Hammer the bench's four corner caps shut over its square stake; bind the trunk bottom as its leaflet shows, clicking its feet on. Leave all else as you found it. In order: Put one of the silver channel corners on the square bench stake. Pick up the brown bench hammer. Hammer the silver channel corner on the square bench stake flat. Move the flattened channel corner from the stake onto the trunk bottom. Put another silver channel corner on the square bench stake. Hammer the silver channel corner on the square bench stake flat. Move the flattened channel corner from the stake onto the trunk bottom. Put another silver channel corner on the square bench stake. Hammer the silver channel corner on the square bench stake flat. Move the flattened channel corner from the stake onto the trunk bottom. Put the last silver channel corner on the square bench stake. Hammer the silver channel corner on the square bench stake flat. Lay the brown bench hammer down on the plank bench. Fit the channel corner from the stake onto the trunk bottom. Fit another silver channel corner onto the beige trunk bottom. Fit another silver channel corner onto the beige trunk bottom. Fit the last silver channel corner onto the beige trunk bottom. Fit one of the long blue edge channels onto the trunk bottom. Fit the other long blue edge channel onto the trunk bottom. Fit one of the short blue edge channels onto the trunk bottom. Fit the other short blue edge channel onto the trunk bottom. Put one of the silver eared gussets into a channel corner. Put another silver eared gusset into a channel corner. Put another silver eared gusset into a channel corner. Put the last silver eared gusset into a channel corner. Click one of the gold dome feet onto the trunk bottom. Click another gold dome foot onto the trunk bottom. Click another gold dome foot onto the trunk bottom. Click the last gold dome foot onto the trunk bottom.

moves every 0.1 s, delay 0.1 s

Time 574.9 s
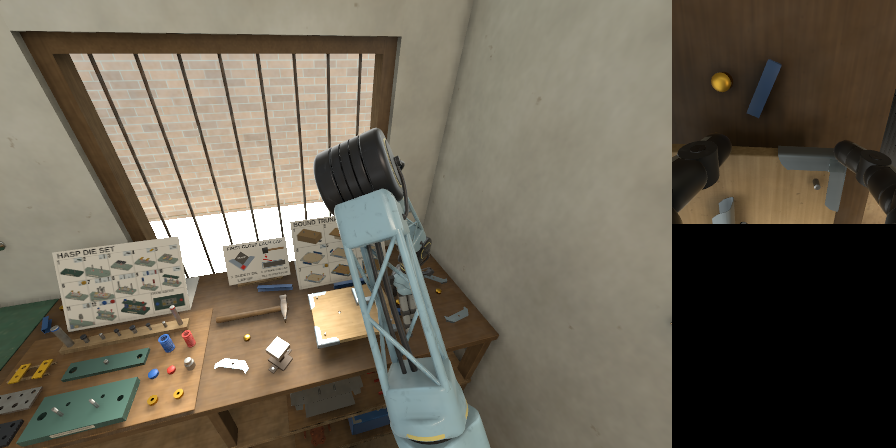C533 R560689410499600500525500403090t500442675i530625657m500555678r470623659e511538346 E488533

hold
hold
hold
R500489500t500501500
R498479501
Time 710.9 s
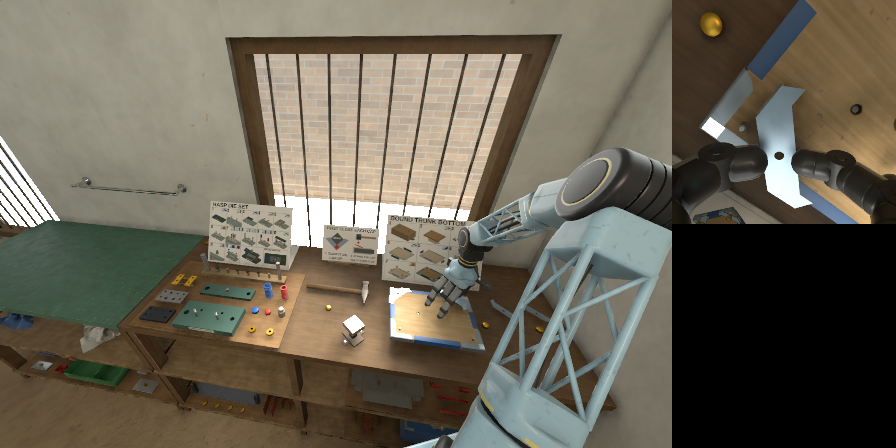C533 R611691419499600500413499451018t500475658i530600674m500516660r470600674e605542335 E488533

R501499499500500499500
R502499499
hold
hold
hold
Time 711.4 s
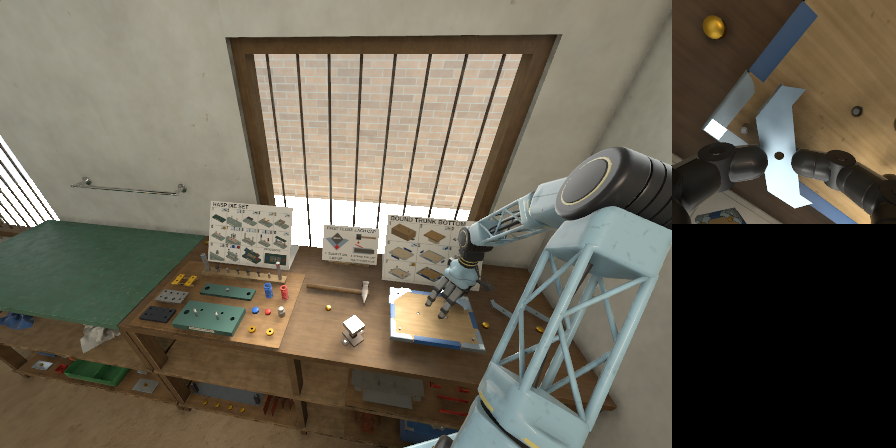C533 R612690418500600500413500451018t500475658i530600674m500516660r470600674e604541335 E488533

hold
R507501501
R514502502500501500500
R518503503500502501500
R515504503
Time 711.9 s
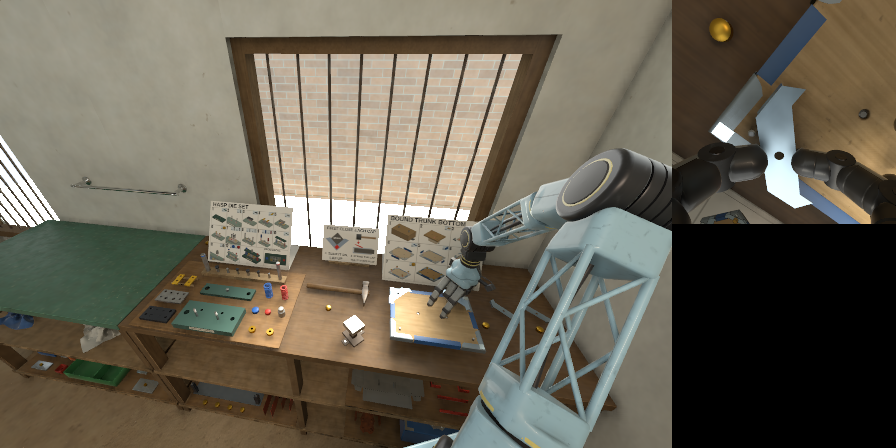C533 R615691419500600500412500452018t500475658i530600674m500516660r470600674e607543335 E488533

R512504502500501500500
R509504501
R505505500
R502507500
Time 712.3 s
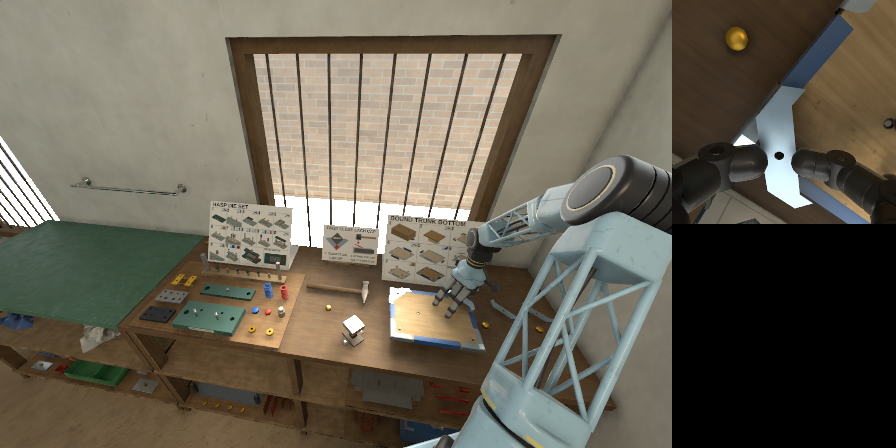C533 R620693420500600500412500453018t500475658i530600674m500516660r470600674e609545335 E488533

R500507500
R500506500
R500506500
R500508500
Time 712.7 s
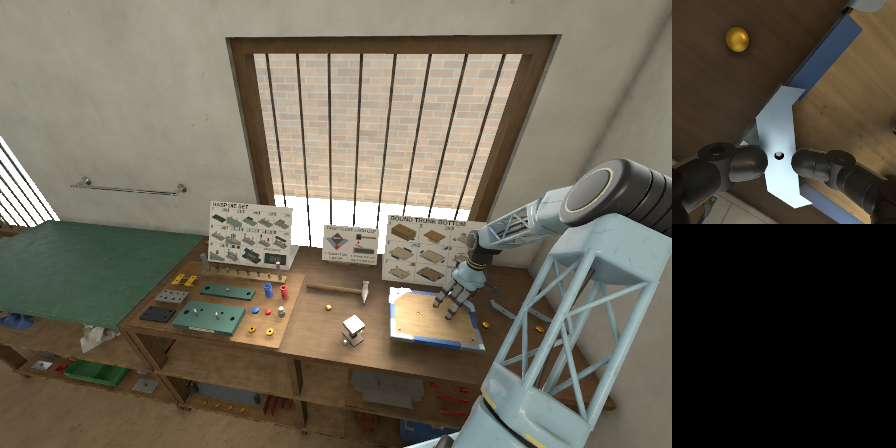C533 R621695420499600500412499453018t500475658i530601674m500516660r470601673e610547337 E488533

hold
Rt500502500m500496498
Rt500501500i500499500m500498499r500499500
R498505499t500499500m500501500
